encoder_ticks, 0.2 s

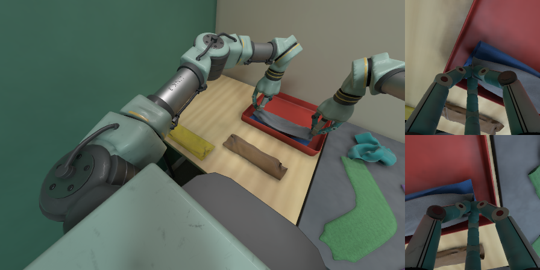R joints 103 2 -119 45 -93 97 -36, 649 -74 70, 2 -5 -100, -73 -68 2, 0, tips 0 -10 146, 4 0 146, -5 5 147. L joints 101 16 -110 52 -107 103 -31, 648 173 71, 1 7 -100, 84 -54 -3, 2, tips 0 10 147, 5 -4 148, -9 -5 147. Torso joints 250. Base. Camera 87 50 481, 49 41 -77, 64 -77 0
3217,2075,698,2555,985,3154,1644,0,0,-10,146,4,0,146,-5,5,147,3195,2225,801,2644,826,3219,1698,2,0,10,147,5,-4,148,-9,-5,147,250,0,0,2048

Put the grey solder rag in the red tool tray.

3214,2071,693,2554,980,3152,1649,4,0,1,139,-12,-7,135,12,-7,135,3193,2219,795,2642,820,3219,1702,5,0,-5,139,-14,8,134,9,6,135,250,0,0,2048
